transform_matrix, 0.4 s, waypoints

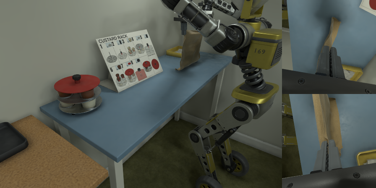R 416 -164 257, -9 49 -87, 98 18 0, 2. L 370 89 263, 4 -20 -98, 98 18 0, 2. Base. Camera -348 1077 463, 66 -59 -46, -66 -75 0
right matrix: -0.158 0.983 -0.093 0.416 0.854 0.184 0.486 -0.164 0.495 -0.003 -0.869 0.257; gripper: 0.002
left matrix: -0.177 0.983 0.038 0.370 0.962 0.182 -0.203 0.089 -0.206 0.001 -0.979 0.263; gripper: 0.002
base: 0.000 0.000 0.000

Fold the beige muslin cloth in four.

right matrix: -0.163 0.982 -0.090 0.391 0.869 0.186 0.458 -0.167 0.467 -0.004 -0.884 0.232; gripper: 0.000
left matrix: -0.178 0.983 0.036 0.345 0.962 0.181 -0.204 0.086 -0.207 -0.001 -0.978 0.238; gripper: 0.005
